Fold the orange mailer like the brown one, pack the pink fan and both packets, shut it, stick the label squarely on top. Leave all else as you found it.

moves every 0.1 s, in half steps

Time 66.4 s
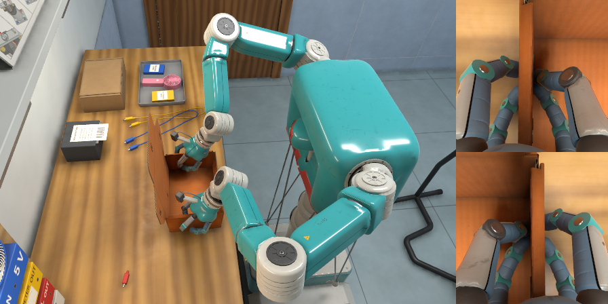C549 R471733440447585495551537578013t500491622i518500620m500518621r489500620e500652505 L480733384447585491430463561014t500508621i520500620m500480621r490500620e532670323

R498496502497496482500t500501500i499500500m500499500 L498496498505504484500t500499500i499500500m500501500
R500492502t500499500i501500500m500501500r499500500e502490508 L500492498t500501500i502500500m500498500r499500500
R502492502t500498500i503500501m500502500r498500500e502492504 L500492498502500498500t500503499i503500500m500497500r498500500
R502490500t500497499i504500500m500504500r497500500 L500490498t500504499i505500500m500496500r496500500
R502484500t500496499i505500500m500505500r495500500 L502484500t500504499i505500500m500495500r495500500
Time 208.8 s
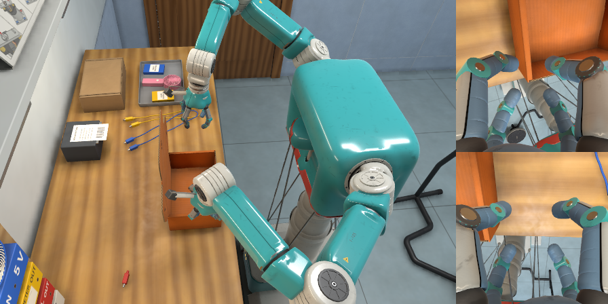C549 R482704465488599498560509580064t500460623i538500623m500538623r462500623e513633531 L493701379487592536430466563039t500526623i526500623m500474623r473500623e550664309

R479486603499502522500t500483500 L498482466505526522500t500497499i496500499m500505499r505500499
R481486605497504524500e553498593 L498486466505526522500t500487495i482500492m500519492r519500492
R488486607497504524500 L500488464505528522500t500495499i493500498m500507498r507500498
R490486607499504524500 L498490462505528522500t500489496i484500493m500516493r516500493
R486486607499504524500m500501500 L496494462505528522500t500506503i508500504m500491504r491500504
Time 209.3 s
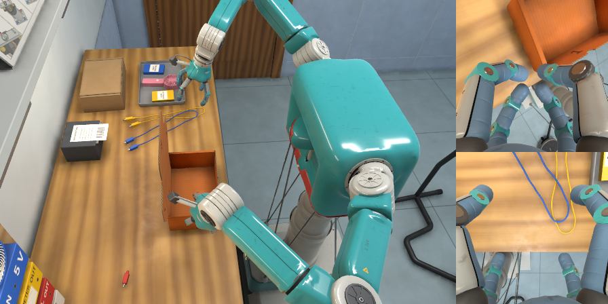C549 R477700494466594497559524577099t500444623i556500623m500556623r444500623e528634558 L492698370479587546457450575016t500516620i513500619m500487619r487500619e560666303

R484486607499504524500 L498494462505528522500
R483488605499504524500 L498494462507528522500
R483488605499504524500 L498494462507526522500i506500502
R486488607499504524500 L494496464505526522500
R492488607499502524500 L492496464505528524500
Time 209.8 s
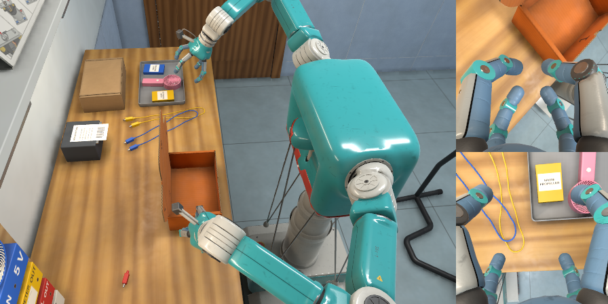C549 R471697523446584496554538575099t500443623i556500623m500556623r444500623e548646578 L490697360475578557488439579031t500522623i522500623m500478623r478500623e568669299

R498486608497502524500 L490494464505528524500
R503486600497504522500 L486494465505528522500
R503492562499504514500 L480496471505528522500
R501498520 L473498477505528522500e482518505
L467500484505528522500
